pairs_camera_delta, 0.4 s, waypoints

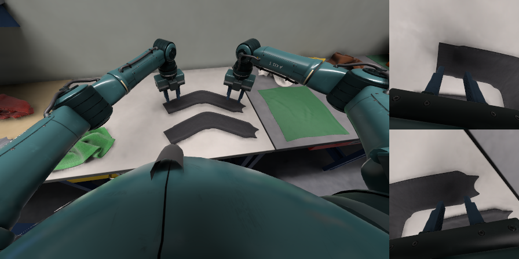R 178 -142 634, 0 57 82, 91 34 -24, 40. L -98 -142 633, 0 57 82, 89 -38 26, 40. Base. Head -8 55. Camera 1295, 0 -57 -82

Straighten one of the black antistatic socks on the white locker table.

R: position x=+0 y=+17 z=+40 rotation rx=+0.0 ry=+0.3 rz=+0.4 | L: position x=-1 y=+15 z=+41 | base forward=+0 left=+0 turn_left=+0.0
